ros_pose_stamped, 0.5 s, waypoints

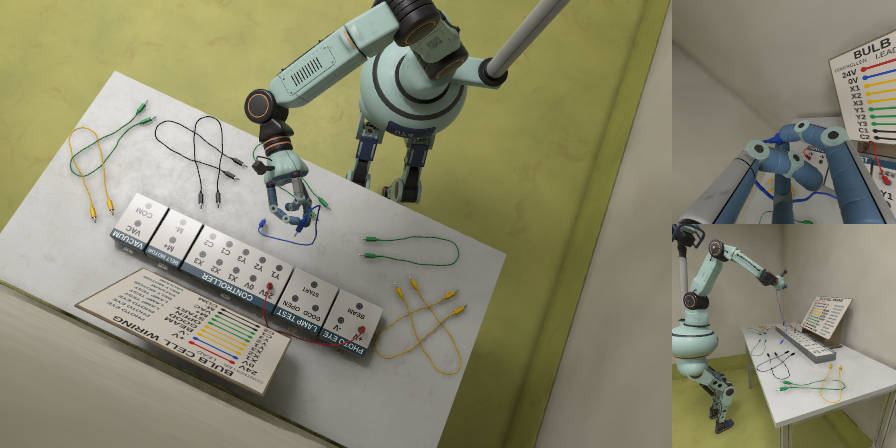R 524 -309 426, 91 39 -16, 1 -38 -92, 18, tips 0 28 100, 6 0 138, -16 7 146. Base. Camera 881 -323 1531, -31 8 -95, -9 99 11
pose: {position: {x: 0.5239, y: -0.3085, z: 0.4259}, orientation: {x: -0.701, y: 0.296, z: -0.448, w: 0.470}}
gripper: {position: 0.0183}
thumb: {thumb_x: 0.0000, thumb_y: 0.0280, thumb_z: 0.1004}
index: {index_x: 0.0063, index_y: -0.0002, index_z: 0.1385}
middle: {middle_x: -0.0157, middle_y: 0.0068, middle_z: 0.1461}
base: {forward: 0.0000, left: 0.0000, turn_left: 0.000}

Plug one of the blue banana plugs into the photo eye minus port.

pose: {position: {x: 0.5594, y: -0.2289, z: 0.2464}, orientation: {x: -0.668, y: 0.487, z: -0.337, w: 0.451}}
gripper: {position: 0.0032}
index: {index_x: -0.0025, index_y: 0.0020, index_z: 0.1344}
middle: {middle_x: -0.0047, middle_y: 0.0026, middle_z: 0.1407}
base: {forward: 0.0000, left: -0.0002, turn_left: 0.000}
